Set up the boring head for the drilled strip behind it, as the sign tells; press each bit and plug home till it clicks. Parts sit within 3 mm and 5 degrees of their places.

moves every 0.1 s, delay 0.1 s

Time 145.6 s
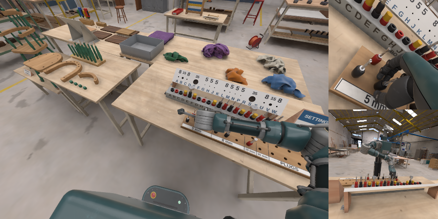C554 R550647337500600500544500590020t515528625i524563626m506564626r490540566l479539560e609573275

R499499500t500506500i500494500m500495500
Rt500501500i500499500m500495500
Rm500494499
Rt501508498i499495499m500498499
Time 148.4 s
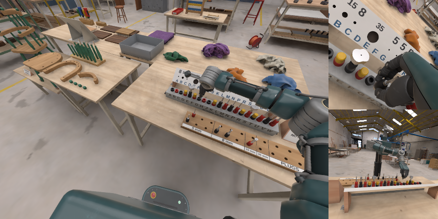C554 R560625375500600499545501589010t515533625i525558626m505559625r490543556l478542551e601562287

R502508510
R501506503
R499502500
hold
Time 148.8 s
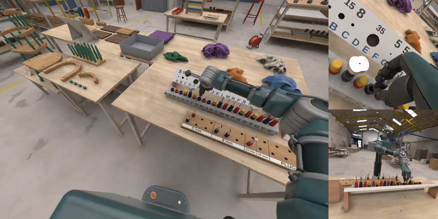C554 R561628380500600500546500589010t515533625i525558626m505559625r490543556l478542551e598564290

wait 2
Rt504525491i496486495m500488495
R498501498502501499500t504527489i496485494m500488494
R497503498503501499500t504528489m500487494
R497505498
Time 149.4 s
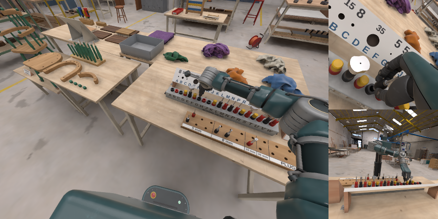C554 R561629379501600502547498588010t515533625i524558626m506559625r490543556l478542551e598564290

R498504498
R498504499
R499504499
R499505499
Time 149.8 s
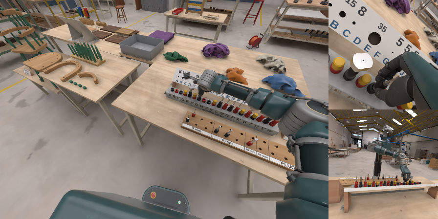C554 R560631379501600502547498588010t515533625i525558626m506559625r490543556l478542551e598566290

R499505499
R499506499
R498508499
R498509499
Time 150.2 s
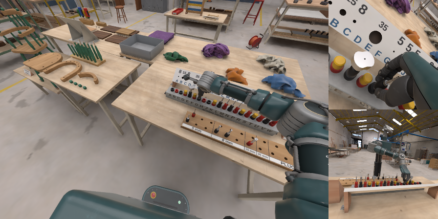C554 R561632380501600503547497588010t515533625i525558626m506559625r490543556l478542551e597567290

R498508499
R499510498e498502501
R499512498
R499513498
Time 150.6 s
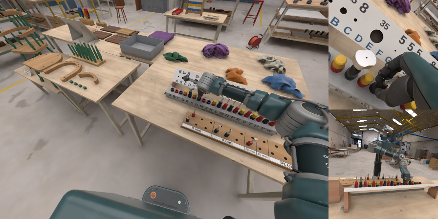C553 R561634380501600503547497588010t514533625i524557626m506559625r490543556l478542551e597568291

R499515498t506528489
Rt504528488i497486494
hold
R499500499500500500500
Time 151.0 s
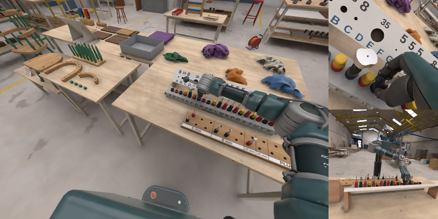C553 R561636381501600504547496588010t514533624i525556625m506559625r490543556l478542551e597568291

hold
hold
hold
hold
hold
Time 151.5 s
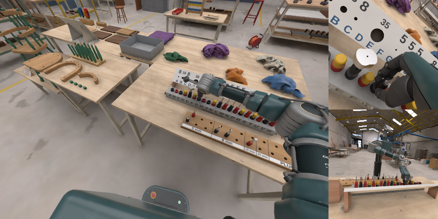C553 R561635380501600504547497588010t514533624i525556625m506559625r490543556l478542551e597568290

R498499498499499500500t502516495i497493498m500493497
R498497498t500501500i500499500m500499500
R498497499t500499500i500500499m500501500
R498497499t500498500i500501499m500501500
R498495499t500498499m500502499
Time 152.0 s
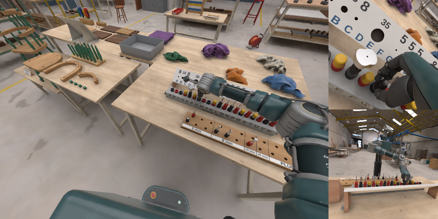C554 R560635379501600503546498589013t514531625i526558625m506561626r490543556l478542551e597568290

R499493499t500498500i500502500m500502500
R499489499t500493500i501510500m500507499r500499502l500499501
R499483498t501490500i499514500m500513499r500498506l501498505
R498473498t501492500m500509500r500499504l500499504
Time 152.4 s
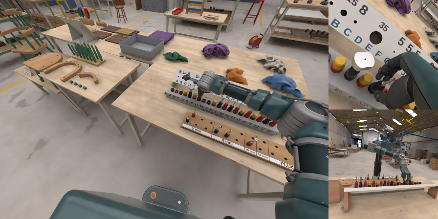C554 R560632379501600503546497589024t514527624i526564625m506566625r490543557l478541551e597567290

R498465496r500497504l501498504
R495458490499499500500i499501500r500498504l500499504e507478496
R492459481i499500500m500499500l501499504e509476494
R487477470499499500500
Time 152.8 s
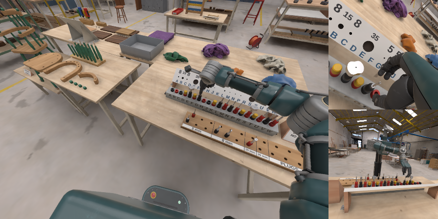C554 R559617377500600502546498589038t515520624i524573625m506574626r490539563l478539557e600561288

R483501461r500500502
R482519458499499500500l500500501
R483527460499499500500r500501501
R486528466498499500500r500501501
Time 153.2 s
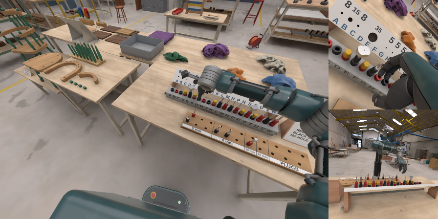C554 R553618362500600501545499589038t515520624i524573625m506573625r490539565l479539559e604559284

R489524473e504510495
R491518482499499500500e501506498
R494511489
R497505494499499500500
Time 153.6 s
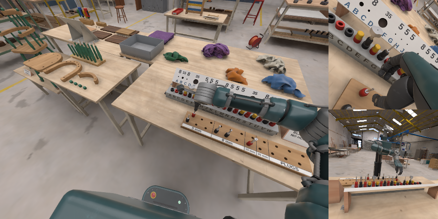C554 R549626353500600500544500590038t515520624i524573625m506573625r490540566l479539560e606563282

R498502497
hold
hold
R499511500t500503500i500498500m500497500
R498524501t500505500i500496500m500495500
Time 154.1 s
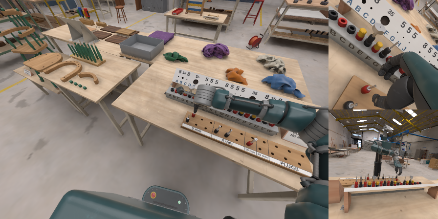C554 R549628351500600499543501590038t515520624i524573625m506573625r490540566l479539560e606564282

R498533501t500505500m500495500
R498532501t500504500i500496500m500495500
R499528499t500504500i500496500m500495500e496512501
R499522499t500504500i500496500m500495500
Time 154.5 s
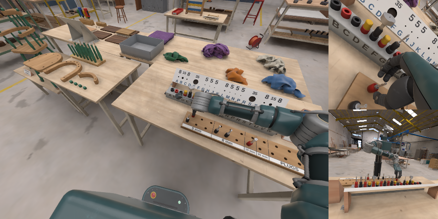C554 R548639352500600499543501590028t515525624i524569625m506567625r490540566l479539560e604570283

R499513499t500504500i500496500m500495500
R499508499t500504500i500496500m500495500
Rt500504500i500496500m500495500
Rt500504500i500496500m500494500
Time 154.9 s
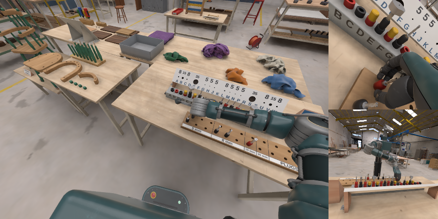C554 R549646351500600499543501590017t515530624i524564625m506561626r490540566l479539560e603573283

Rt500499500i500496500m500499499
Rt500504499i500499500m500497499
R499500499t501513496i499496498m500494497r500500498l500501498
Rt502521493i499493497m499491496r500500497l501500497
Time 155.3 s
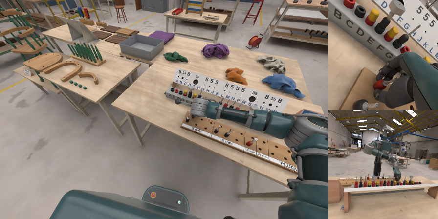C554 R549646352500600499543501590015t515530625i524561626m506559626r490540566l479539560e603573283

Rt501517495i499494498m499493497l501500497
Rt501515495r500500497l501501497
Ri498493498m500493497r500500497l501500497
R499496500t501514496r500500497l500500498
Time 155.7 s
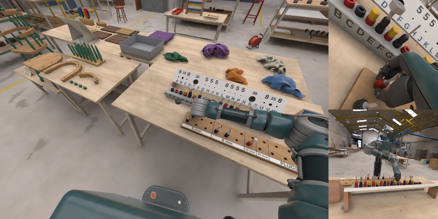C554 R549647352500600499543501590011t515533624i524561625m506558625r490540563l479539556e603573283

R499493500r500500497l500500498
R499488499
R499484499r500501497l500501498
R501477500
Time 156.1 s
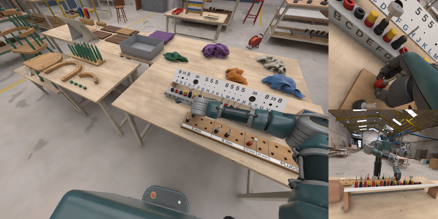C554 R549644352500600499543501590012t516533624i523561625m506558625r491540559l479540554e603572283

R505472503t501516494i499491497m500492496l500501498
R515470511500501500500t501518494i499490497m500491496r499501499e508481496
R525472519t501520492i498489496m500490495l500501499
R531480532500501500500t501520493r499501499
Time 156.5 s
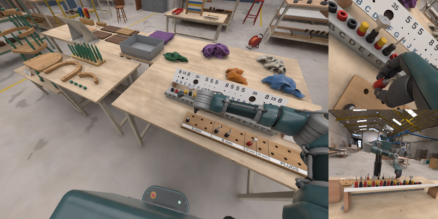C554 R551634354500600499543501590011t516533624i524561625m506558625r490541557l479541551e606567282

R531488540500501500500r500501499
R525496541r500502499
R519499535501501499500e489498512
R512500524501502499500
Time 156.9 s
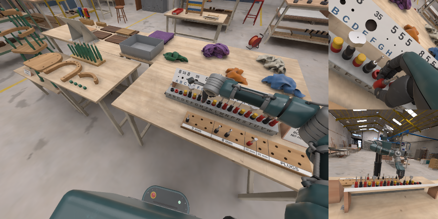C554 R564629368500600499545501589011t516533624i523561625m507558625r490543556l478542551e605564283

R507499515
R503499506
hold
R499499499
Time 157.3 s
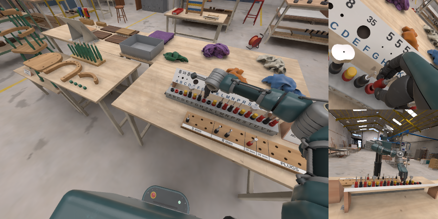C554 R568629376500600499546500589011t516533624i523561625m507558625r490543556l478542551e602563285

hold
hold
hold
R498500498501500500500t501524490i498487495m499488494
R497502497502500499500t501525490
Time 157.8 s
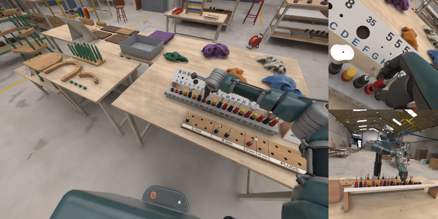C554 R568629376500600500546500589011t516533624i523561625m507558625r490543556l478542551e602563285

R498504496503500498500
R499504498
R499505499t502525490
R498505499
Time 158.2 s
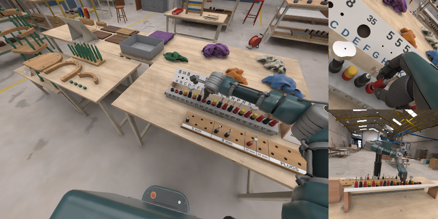C554 R568631375502600503546497589011t515533624i523561625m507558625r490543556l478542551e603564285

R498506499
R499505499
R499506499
R499508499
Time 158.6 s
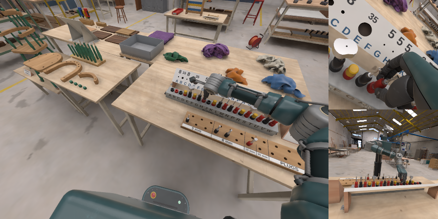C553 R568632376502600503546496589011t515534624i523561625m507558625r490543556l478542551e603565285

R498510499
R498511499
R498509499
R498511498
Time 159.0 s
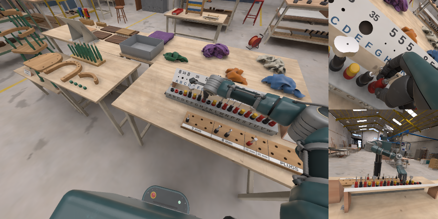C553 R568634376502600503546496589011t515534624i523561625m507558625r490543556l478542551e602567286

R498513498
R498514498
hold
R498510498
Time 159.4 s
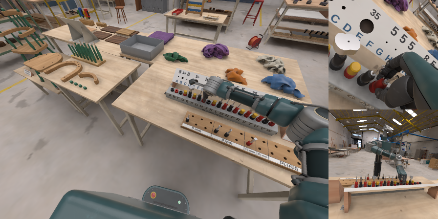C553 R568636376502600504546496589011t515533624i523560625m507557625r490543556l478542551e602568286

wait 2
R498505499t502515495i499494498m499493497
R498500499t500501500i500499500m500499500
R499499499t500499500i500501500m500501500
R499498499t500499500i500502500m501502500
